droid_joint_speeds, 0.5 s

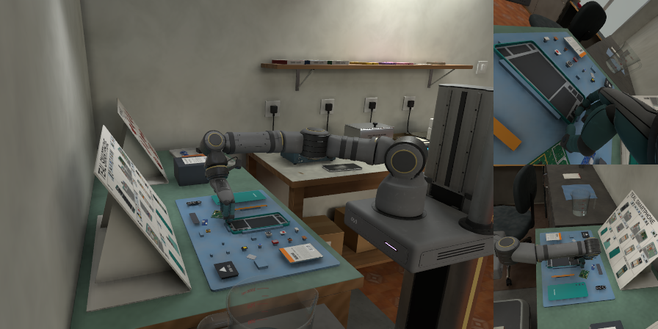R joints 50 88 91 51 -55 91 -87, 553 -107 15, 0 -5 -100, 1 100 -5, 10, tips 15 23 90, 14 56 92, 5 36 62. Torso joints 522. Base. Camera 804 749 452, -32 -90 -30, -94 33 1

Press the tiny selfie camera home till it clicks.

[0.01, 0.08, 0.05, 0.03, -0.11, -0.03, 0.00, 0.87, 0.000, 0.000, 0.000, 0.000, 0.000, 0.000, 0.000, 0.000, 0.000, 0.000, 0.000, 0.000, 0.000]
